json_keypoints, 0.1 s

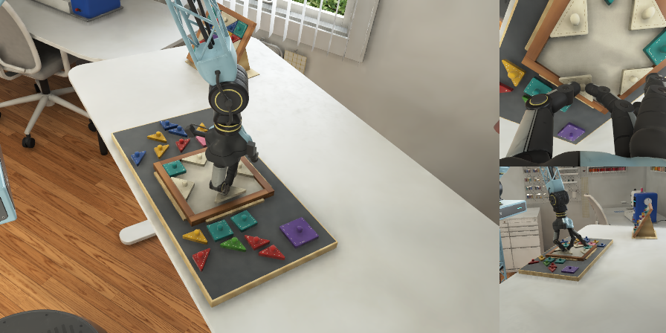R 622 -62 82, 5 4 -100, 78 63 7, 7, tips 0 -16 176, 30 113 166, 0 14 178, -30 111 167. Base. Camera 229 -751 822, 42 63 -65, 87 -49 8
{"arm": {"points": [615.5, -66.9, 202.0, 611.2, -70.5, 81.4, 632.5, -53.5, 83.2], "thumb": [0.0, -16.1, 176.1], "index": [30.3, 113.4, 166.3], "middle": [0.0, 14.5, 177.7], "ring": [-30.3, 111.1, 167.2]}, "base": [0.0, 0.0, 0.000]}

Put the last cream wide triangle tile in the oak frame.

{"arm": {"points": [616.5, -67.0, 193.9, 615.1, -68.3, 73.5, 630.7, -55.9, 74.9], "thumb": [0.0, -12.8, 174.6], "index": [30.3, 113.8, 166.0], "middle": [0.0, 9.8, 176.0], "ring": [-30.3, 111.1, 167.1]}}
